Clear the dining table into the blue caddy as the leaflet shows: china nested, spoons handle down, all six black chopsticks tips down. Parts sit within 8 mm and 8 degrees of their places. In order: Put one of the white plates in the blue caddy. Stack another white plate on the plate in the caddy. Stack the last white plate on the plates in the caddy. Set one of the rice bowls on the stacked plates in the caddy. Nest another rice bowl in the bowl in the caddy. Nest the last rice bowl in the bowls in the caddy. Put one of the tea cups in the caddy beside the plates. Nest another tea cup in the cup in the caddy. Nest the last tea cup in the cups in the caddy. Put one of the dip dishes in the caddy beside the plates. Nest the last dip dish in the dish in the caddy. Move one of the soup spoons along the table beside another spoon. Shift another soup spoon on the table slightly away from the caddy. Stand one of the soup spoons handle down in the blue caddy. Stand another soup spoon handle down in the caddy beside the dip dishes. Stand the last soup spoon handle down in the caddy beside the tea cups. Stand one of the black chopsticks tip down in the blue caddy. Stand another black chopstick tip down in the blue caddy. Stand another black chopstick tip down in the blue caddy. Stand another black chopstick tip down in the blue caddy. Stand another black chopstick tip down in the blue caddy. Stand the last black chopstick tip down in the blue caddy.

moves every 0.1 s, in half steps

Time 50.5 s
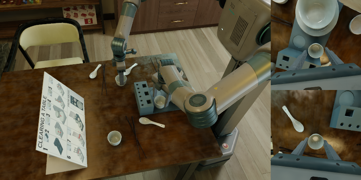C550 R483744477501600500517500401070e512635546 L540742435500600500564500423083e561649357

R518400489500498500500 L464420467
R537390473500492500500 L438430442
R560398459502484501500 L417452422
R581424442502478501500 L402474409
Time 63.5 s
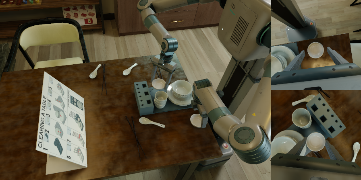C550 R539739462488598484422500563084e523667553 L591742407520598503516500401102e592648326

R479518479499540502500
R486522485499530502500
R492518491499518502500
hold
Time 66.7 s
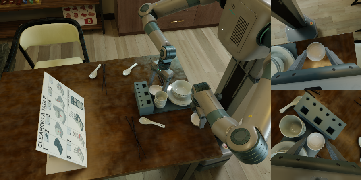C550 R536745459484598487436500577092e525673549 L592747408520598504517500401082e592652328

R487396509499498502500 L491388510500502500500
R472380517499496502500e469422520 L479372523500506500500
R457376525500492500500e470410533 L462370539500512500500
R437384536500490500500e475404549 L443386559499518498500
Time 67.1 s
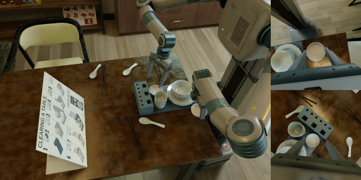C550 R531727461484598486434500575092e520662552 L587728412520598503513501401082e587641328

R420398545498486499500 L426404576499522498500
R403420555498484499500 L414432589499526498500
R391440560498482501488 L404454599500528500500
R383460564498480501500 L400474602500528500500
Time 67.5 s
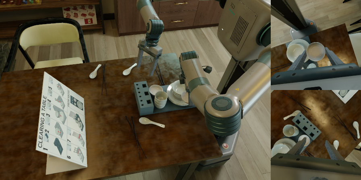C550 R515715469485598484428501569080e519649563 L573717425521598499499500400082e570632341

R381474565498478501479 L397486603501530502500
R377486566498478501500 L395494605501530502500
R377492566499478502488 L395500605501530502500
R375496566499480504500 L395510603501528502500e435504623
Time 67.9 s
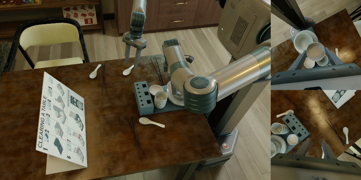C550 R498713478487598482421501561054e522644574 L558716439521598496484500401082e556631360

R377496566499480504489 L398526599501528502500
R377496566497480503500 L407550592501526502500
R377496566497478503489 L418574580501524502500
R377500566497478503500 L440590557501518502500
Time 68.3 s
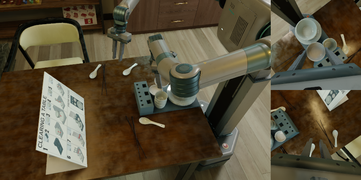C550 R475713490489597479414501550032e524642579 L541725456521598493469500405082e548635379

R377504566499478504496 L462596537
R379512565499480502500 L480582517501506502500
R382524561499480502500 L492562506
R390546557499482504500 L498538499
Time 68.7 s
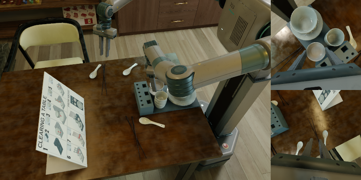C550 R458714499491597477409502541028e523642576 L537736459520598493465500406082e547644387

R401570553499482504500
R420594545501486504500 L502506499
R438608534501490504500
R460612522501492502500
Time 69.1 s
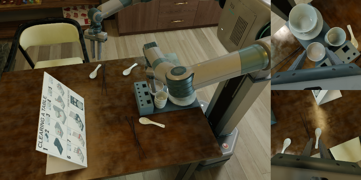C550 R442730507493597475405501533028e521648568 L537739460519598493465500406082e547646387

R478602512
R493582504
R499558502
R502534499
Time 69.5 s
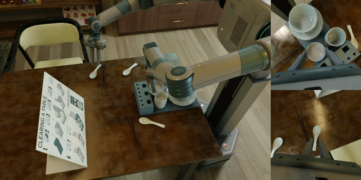C550 R440742508493597475405501531028e520655561 L537739459520598493465500406082e547646387

hold
hold
hold
hold
hold
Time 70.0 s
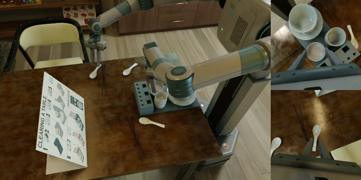C550 R440744509492597476405500531028e520657560 L537739459520598493465500406082e547646387

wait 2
R505494497 L503498497e499496502
Le499496502
hold
L503498497
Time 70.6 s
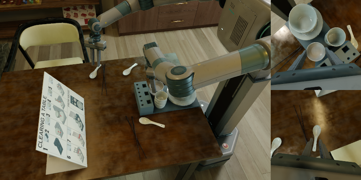C550 R440744508492597476405500531028e520656560 L537739459520598493465500406082e547645387

R503496497
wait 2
R502510499 L502506499
R504526499 L502514499
R505540497499498502500 L502520499
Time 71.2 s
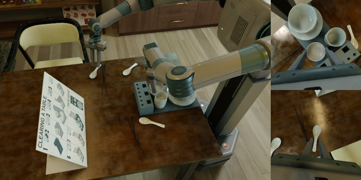C550 R440746508492597476405500531028e520657559 L537740459520598493465500406082e547646387

R503544497 L502522499
R504540499 L502520499
R504532499 L502518499
R504518499
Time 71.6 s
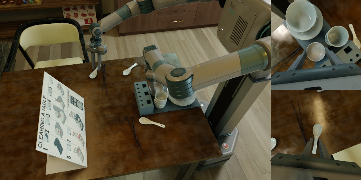C550 R440753508492597475405500530028e521661556 L537743459520598493465500406082e548648387

hold
hold
R504500499500500500473 L502500499500500500510
R502498499
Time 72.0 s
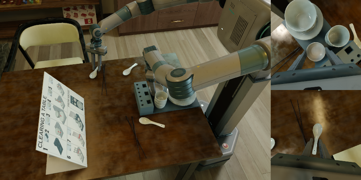C550 R440754508492597475405500530026e521661556 L537744459520598493465500406082e548649387

hold
hold
R502494499 L502494499
R504480499 L502478499
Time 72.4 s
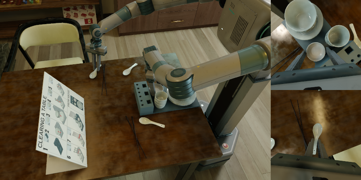C550 R440754508492596475405500530017e521662555 L537744459520598493465500406092e548649388

R506460500 L502454499
R515440500500498500500 L502420494
R528430498500492500500 L503390488499500502500e492430477
R554444493500482500500 L498372477501498502500e496416463
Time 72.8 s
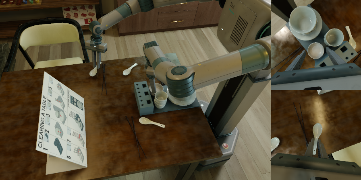C550 R441749508492597475405500530017e521658561 L537737459520598493465500406092e547643385

R584466491500474500500 L499366462501498504500e502406451
R610488488501466498500e525490570 L495372440503496505500
R622502488501460498500 L492384421502496507500
R618512489499462498500 L490408397504494509500
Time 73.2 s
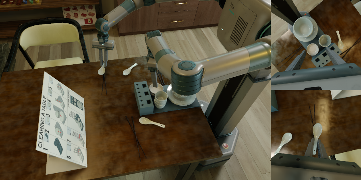C550 R456744507496597475401499513017e525655573 L536714451516599494467500406092e549628375

R603520488499466498500 L488434378503494511479
R575526493499476498500 L485464364504494514500
R547526495 L484492360504494514460
R524518497500492500500 L483522364504494514473
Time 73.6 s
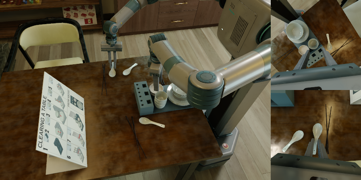C550 R468747506500597474400500499017e528657579 L534706434510599497469500405057e559622355

L486550371502494513475
R504502499500498500500 L489578388503494511500e564540423
L490602405502494509500
L493620429502496507500
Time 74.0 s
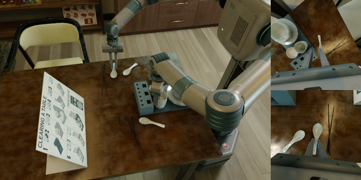C550 R470749505501597474400500497017e529658579 L531715414504600499473500404027e570628341

L496628449500498506500
R502498499 L499624468
L499610481
L501584490
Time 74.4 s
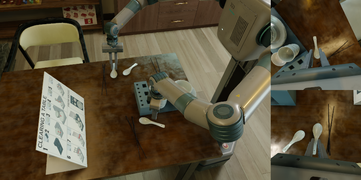C550 R470749505501597474400500497017e529658579 L530735406501600500474500403027e573639339

L503560497
L502534499
hold
hold
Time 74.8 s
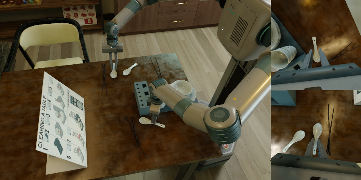C550 R470749505501597474400500497017e529658579 L530744405501600500474500403027e573644340

L502500499
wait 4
R500498500
hold
hold
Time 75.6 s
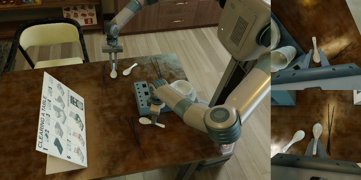C550 R470749505501597474400500497017e529658579 L530745405500600500474500403027e574644340

R502498501
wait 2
R502506499499500502500 L502514501
R502512499 L504528501
R504518501501498502500 L504542501
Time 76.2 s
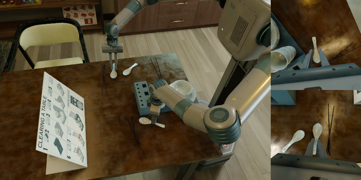C550 R470750505501597474400500497017e529658579 L530747405500600499474500403027e574645340

R502518501501498502500 L504546501
R502516501 L504542501502500501500
R502514499499500502500 L502534501
R504510499 L502522499
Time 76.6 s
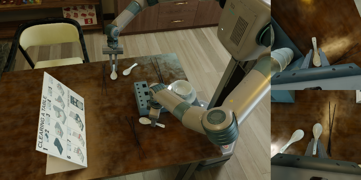C550 R470753506500597474400499496017e529660578 L530753405501600500474500403027e574650342

hold
hold
R502498501500500500511 L502500501499500502473
hold
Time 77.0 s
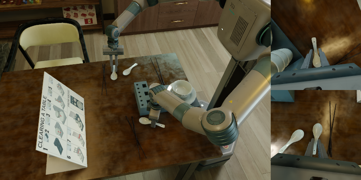C550 R470754506499597474400498496022e529660578 L530755405500600500474500403016e574651342

hold
L502498499500500500500
R502494501 L502496499e495492503
R502480499 L502478499
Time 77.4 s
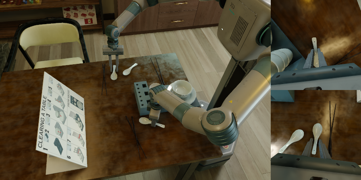C550 R470754506500597474400499496028e529660578 L530755405500600500474500403016e574650342

R502464499502500501500 L504456499
R503456497508498502500 L510438495
R502458492516498503500 L521436485
R504470487529496502500 L535462473
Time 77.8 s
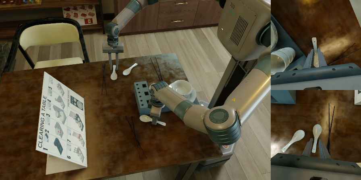C550 R470748505499597477400498495028e528657579 L531747405500600500474500403016e574645339

R504482480539496503503 L547494461
R502490478545494503500 L543520467
R502494480547494503507 L532528476
R502492480549494504500 L518522487
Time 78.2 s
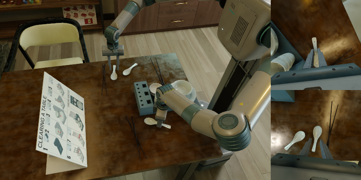C550 R470747502498600499400498492038e522654567 L538748400500600500474500403016e580645335

R501492482548494506507
R502492480548494506500 L504504499
R500492479548494506507
R502490480548494506500
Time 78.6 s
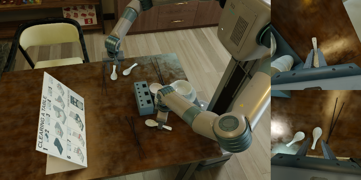C550 R470746499495597524401498488052e517653551 L538750399500600500474500403016e580646334

R502490480548496506505
R502488480549496504500
R500488479547494503500
R502488480541494503500
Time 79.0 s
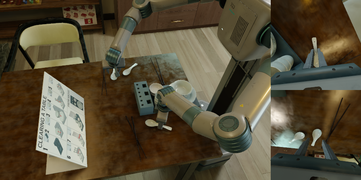C550 R470745496492587549401499485057e515653532 L539750399500600500474500403016e580646334

R503490484532496503500
R502492492520498504500
hold
hold
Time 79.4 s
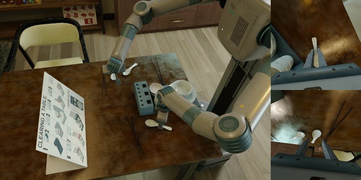C550 R470744493490579560401500483057e516654521 L539750399500600500474500403016e580646334

R501498502502500501500
hold
hold
hold
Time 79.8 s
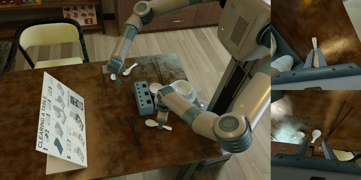C550 R470744494490579561401500483057e516655520 L539750399500600500474500403016e581646334

R504498501
hold
L501498504
hold
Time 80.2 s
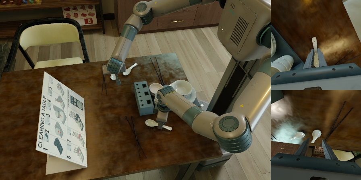C550 R470744493490579561401500483057e516655520 L539750399500600500474500403016e580646334

hold
hold
hold
R502512501 L501504502498498499500
R502526501 L501512502
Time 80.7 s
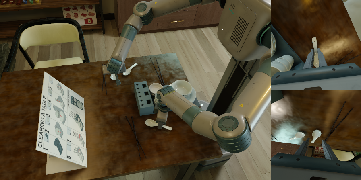C550 R470745493490579561401500483057e516655520 L538750399500600500474500403016e580646335

R502540501 L501518502
R502544501 L500520500
R502540501 L502518501
R501532502 L502516501500498500500
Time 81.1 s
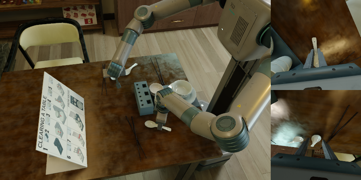C550 R470752493490579561401500483057e517659517 L538754399501600499475500403016e580648336

R501520502 L501510502
hold
hold
R504500501500500500466 L502500501500500500511
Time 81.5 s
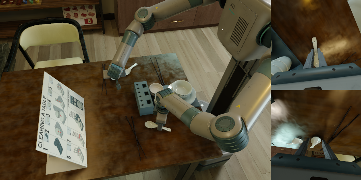C550 R470754493490579561401500483057e518660516 L538755399501600499476500403016e580649336

L502498501
hold
hold
R501494502 L501496502
R501478502 L501480502
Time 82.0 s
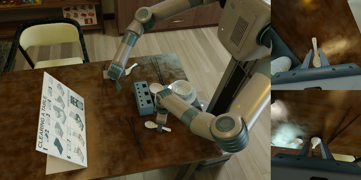C550 R470754493490579561401500483040e518661516 L538755399501600500476500403027e580649336

R502454501498502501500 L499464502498500499500
R510422493493506504500 L495454503498498493500
R521400485486512511500 L493456504497498482500
R534398475480518517500 L486466506494494471500
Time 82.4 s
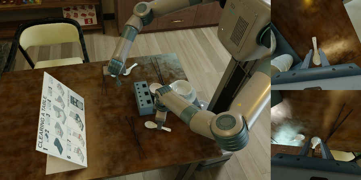C550 R471746493489580559401498485040e516654522 L538750399503600499476500403027e578646336

R543408467473522521500 L479478508492494462505
R547420461470526525500 L474486511492492456500
R550428458467528526500 L474488511493492454515
R550432456467530526500 L474486511491490454500
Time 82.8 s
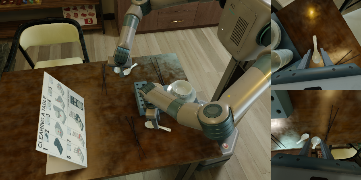C550 R478731486485587547401483500040e513647533 L534747400526596495480501402042e568645346

R551436454466530525500 L474486511490490455510e431516603
R551440454466530525500 L473486513490490455500
R551444454465528527500 L473486513492492456505
R551446454465528527500 L476486512494494463500
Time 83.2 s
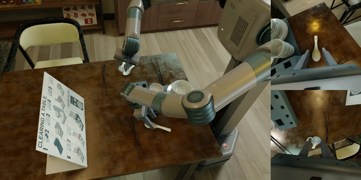C550 R486721479478592533406470520040e513645540 L529745402550586493486500401057e558648362

R551450454467528528500 L483488510496494472500
R550454456467528528500 L490490505497496482500
R549456454467528528500
R549460454465528527500
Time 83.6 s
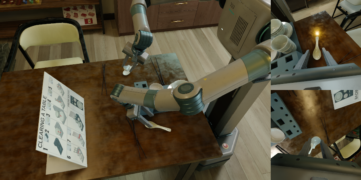C550 R493714472467592520416462540040e514645543 L526744403561579493488501401057e554652372

R549462454465528527500e499498496
R548466456465528527500e496486486
R548468456465528527500e492474477
R548472456466528525500e492476469
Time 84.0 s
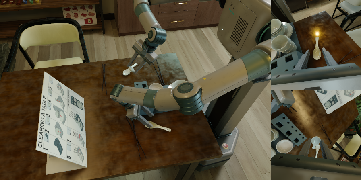C550 R501708465455589508430460559040e513644542 L526744403561579493488500401057e554652373

R548476456466528525500e493478460
R548478456465528527500e492474450
R548482458467528528500e491470437
R548486458467528528500e491462422
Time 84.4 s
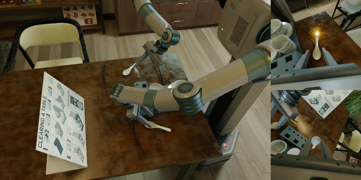C550 R507705459445583500444463574040e512640535 L526744403561579493488500401057e554652373

R547488460467528528500e494464413
R549492460465528527500e499468402
R549496460465528527500e504474393
R549498460465528527500e511482382
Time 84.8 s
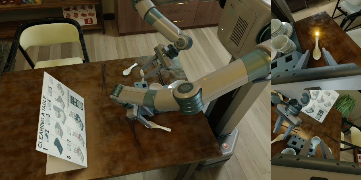C550 R514704452432573495462471588040e512635520 L526744403561579493488500401057e554652373

R549502462467528526500e519490376
R540510470473524521500e522492390
R530516477480518517500e519494412
R518514489e514496446
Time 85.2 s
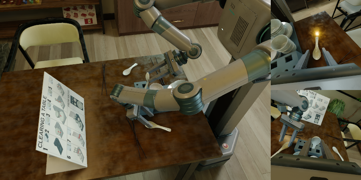C550 R521705446422563494478483596040e515633501 L526744403561579493488500401057e554652373

Re508496473
R504502499498502501500
hold
hold
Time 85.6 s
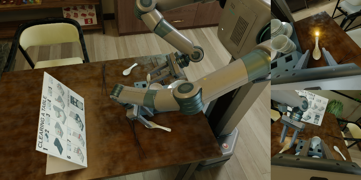C550 R523706445420560494482486597040e516633498 L526744403561579493488500401057e554652373

hold
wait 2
R501498504
R501500504
hold
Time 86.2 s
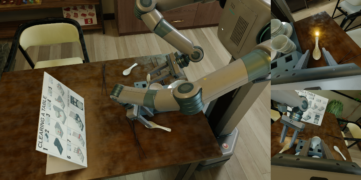C550 R523707445420560494482486597040e516633498 L526744403561579493488500401057e554652373

hold
hold
R504496501492500500500e498480501 L502506501
R506500502484498497500e497468503 L502512501
R506516500484498497500e500470494 L504518501
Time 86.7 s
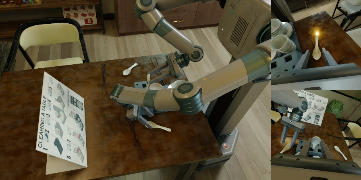C550 R523707445420560492482489598040e516631498 L526745403561579493488500401057e554653373

R504540501e503480484 L504520501
R502560501494500498500e508510479 L502522501
R500570500e506528485 L502524501
R500570500 L502524501
